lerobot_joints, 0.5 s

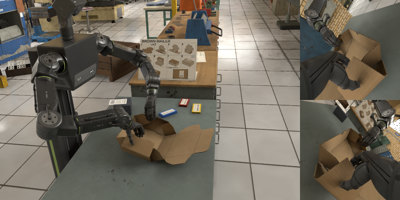R joints 46 50 -71 108 79 -50 -50, 433 -109 118, 17 0 -98, -6 100 -1, 52, tips 12 7 105, 17 72 106, 4 72 105, -11 73 103, -23 75 92. L joints 41 53 -67 112 74 -49 -44, 422 124 119, 18 1 -98, -3 100 0, 52, tips 12 -7 105, 18 -72 105, 4 -72 105, -11 -72 102, -23 -75 92. Torso joints 830. Base. Camera 1020 -1177 900, -38 82 -43, 92 39 -6
{"right_j1.pos": 46.1, "right_j2.pos": 49.9, "right_j3.pos": -71.0, "right_j4.pos": 107.7, "right_j5.pos": 79.3, "right_j6.pos": -50.0, "right_j7.pos": -50.3, "right_grip.pos": 65, "right_thumb_x.pos": 12.0, "right_thumb_y.pos": 7.1, "right_thumb_z.pos": 104.6, "right_index_x.pos": 17.2, "right_index_y.pos": 71.9, "right_index_z.pos": 105.5, "right_middle_x.pos": 3.6, "right_middle_y.pos": 72.0, "right_middle_z.pos": 105.0, "right_ring_x.pos": -10.7, "right_ring_y.pos": 72.7, "right_ring_z.pos": 102.6, "right_little_x.pos": -23.0, "right_little_y.pos": 75.2, "right_little_z.pos": 91.6, "left_j1.pos": 40.7, "left_j2.pos": 53.4, "left_j3.pos": -66.7, "left_j4.pos": 112.5, "left_j5.pos": 73.8, "left_j6.pos": -48.9, "left_j7.pos": -43.5, "left_grip.pos": 65, "left_thumb_x.pos": 12.3, "left_thumb_y.pos": -7.2, "left_thumb_z.pos": 104.6, "left_index_x.pos": 17.5, "left_index_y.pos": -72.0, "left_index_z.pos": 105.2, "left_middle_x.pos": 3.7, "left_middle_y.pos": -71.9, "left_middle_z.pos": 105.0, "left_ring_x.pos": -10.8, "left_ring_y.pos": -72.2, "left_ring_z.pos": 102.4, "left_little_x.pos": -23.4, "left_little_y.pos": -75.2, "left_little_z.pos": 91.6, "t1.pos": 829.9, "forward.pos": 0.0, "left.pos": 0.0, "turn_left.pos": 0.0}

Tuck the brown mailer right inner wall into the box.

{"right_j1.pos": 46.2, "right_j2.pos": 46.9, "right_j3.pos": -71.1, "right_j4.pos": 99.0, "right_j5.pos": 87.6, "right_j6.pos": -55.4, "right_j7.pos": -53.1, "right_grip.pos": 71, "right_thumb_x.pos": 12.1, "right_thumb_y.pos": 4.4, "right_thumb_z.pos": 104.5, "right_index_x.pos": 17.2, "right_index_y.pos": 74.4, "right_index_z.pos": 105.4, "right_middle_x.pos": 3.6, "right_middle_y.pos": 74.6, "right_middle_z.pos": 104.9, "right_ring_x.pos": -10.6, "right_ring_y.pos": 74.4, "right_ring_z.pos": 102.5, "right_little_x.pos": -22.8, "right_little_y.pos": 75.8, "right_little_z.pos": 91.6, "left_j1.pos": 40.5, "left_j2.pos": 51.3, "left_j3.pos": -66.9, "left_j4.pos": 105.3, "left_j5.pos": 81.4, "left_j6.pos": -52.8, "left_j7.pos": -43.8, "left_grip.pos": 70, "left_thumb_x.pos": 12.4, "left_thumb_y.pos": -4.5, "left_thumb_z.pos": 104.5, "left_index_x.pos": 17.5, "left_index_y.pos": -73.7, "left_index_z.pos": 105.1, "left_middle_x.pos": 3.7, "left_middle_y.pos": -73.7, "left_middle_z.pos": 105.0, "left_ring_x.pos": -10.8, "left_ring_y.pos": -74.6, "left_ring_z.pos": 102.3, "left_little_x.pos": -23.2, "left_little_y.pos": -75.7, "left_little_z.pos": 91.7, "t1.pos": 830.0, "forward.pos": -0.1, "left.pos": 0.0, "turn_left.pos": 0.0}
